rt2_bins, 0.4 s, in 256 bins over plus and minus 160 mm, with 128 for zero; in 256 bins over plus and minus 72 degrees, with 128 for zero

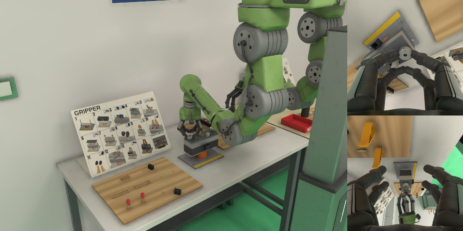R 417 -205 190, 6 45 -89, -99 13 0, 72, tips 19 -44 146, 18 44 146, -18 44 146, -18 -44 146. L 466 75 141, 15 -14 -98, 70 72 0, 18, tips 18 17 146, 18 -17 146, -18 -4 143, -18 5 143. Base. Camera -384 977 762, 67 -63 -40, -69 -72 -2

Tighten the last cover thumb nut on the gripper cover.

0 128 128 128 128 128 128 109 128 128 128 128 128 128 128 128 128 128 128 128 118 125 128 128 128 45 249 128 128 128 128 128 128 128 128 128 128 128 128 128 128 128
